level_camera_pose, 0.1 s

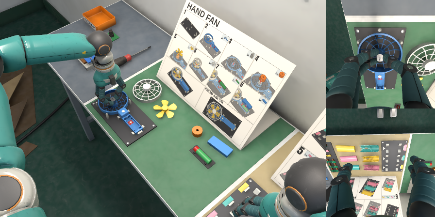R 174 600 155, 0 100 0, -65 0 76, 126, tips 0 -75 146, 12 74 147, -12 74 147. L -211 774 658, -2 100 -2, 81 3 59, 7, tips 0 12 145, 12 -11 146, -12 -13 146. Base. Camera 814, -4 79 62, 100 5 0
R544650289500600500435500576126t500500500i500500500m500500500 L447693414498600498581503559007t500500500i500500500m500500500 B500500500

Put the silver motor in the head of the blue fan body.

L447694414498600498581503559000t500488495i500508497m500510496
